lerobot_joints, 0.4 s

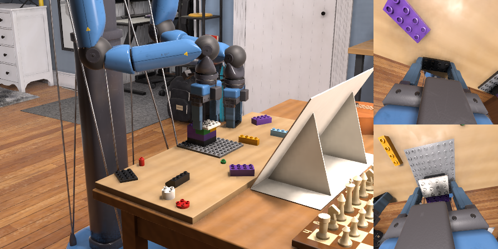R joints -39 -2 100 1 -99 39, 334 -1 94, -1 0 -100, 0 -100 0, 73. L joints 1 -20 105 0 -85 13, 292 218 31, 0 0 -100, 24 -97 0, 63. Torso joints 756. Base. Camera 1198 -1174 561, -59 74 -31, 78 62 -1
{"right_j1.pos": -38.8, "right_j2.pos": -2.3, "right_j3.pos": 100.0, "right_j4.pos": 0.7, "right_j5.pos": -98.7, "right_j6.pos": 39.2, "right_grip.pos": 77, "left_j1.pos": 0.7, "left_j2.pos": -20.5, "left_j3.pos": 104.9, "left_j4.pos": 0.0, "left_j5.pos": -84.7, "left_j6.pos": 13.4, "left_grip.pos": 67, "t1.pos": 756.5, "forward.pos": 0.0, "left.pos": 0.0, "turn_left.pos": 0.0}

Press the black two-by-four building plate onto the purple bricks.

{"right_j1.pos": -34.8, "right_j2.pos": -1.8, "right_j3.pos": 103.9, "right_j4.pos": 0.2, "right_j5.pos": -102.8, "right_j6.pos": 37.4, "right_grip.pos": 35, "left_j1.pos": -9.5, "left_j2.pos": -20.6, "left_j3.pos": 117.3, "left_j4.pos": -0.1, "left_j5.pos": -97.2, "left_j6.pos": 19.1, "left_grip.pos": 56, "t1.pos": 756.4, "forward.pos": 0.0, "left.pos": 0.0, "turn_left.pos": 0.0}
